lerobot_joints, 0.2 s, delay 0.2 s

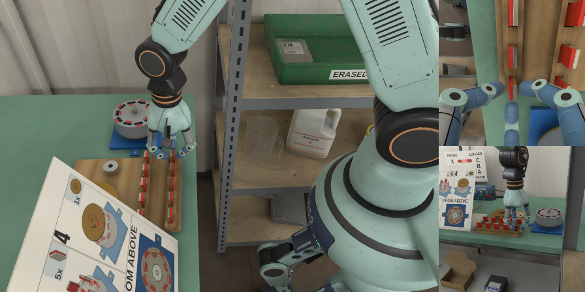R joints 20 22 117 5 34 6, 385 -148 36, -1 0 -100, 86 -51 -1, 21, tips 0 -19 147, 16 9 146, -16 9 146. Torso joints 269. Base. Camera 336 367 584, -8 -69 -72, -100 8 4
{"j1.pos": 20.2, "j2.pos": 21.6, "j3.pos": 116.9, "j4.pos": 5.2, "j5.pos": 34.3, "j6.pos": 6.1, "grip.pos": 15, "thumb_x.pos": 0.0, "thumb_y.pos": -18.9, "thumb_z.pos": 146.5, "index_x.pos": 16.2, "index_y.pos": 9.0, "index_z.pos": 146.3, "middle_x.pos": -16.1, "middle_y.pos": 9.1, "middle_z.pos": 146.3, "t1.pos": 269.2, "forward.pos": 0.0, "left.pos": 0.0, "turn_left.pos": 0.0}

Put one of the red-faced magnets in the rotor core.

{"j1.pos": 20.2, "j2.pos": 21.6, "j3.pos": 117.0, "j4.pos": 5.2, "j5.pos": 34.2, "j6.pos": 6.1, "grip.pos": 7, "thumb_x.pos": 0.0, "thumb_y.pos": -9.9, "thumb_z.pos": 146.5, "index_x.pos": 8.2, "index_y.pos": 4.4, "index_z.pos": 146.6, "middle_x.pos": -16.1, "middle_y.pos": 10.0, "middle_z.pos": 147.0, "t1.pos": 269.2, "forward.pos": -0.2, "left.pos": -0.1, "turn_left.pos": 0.0}
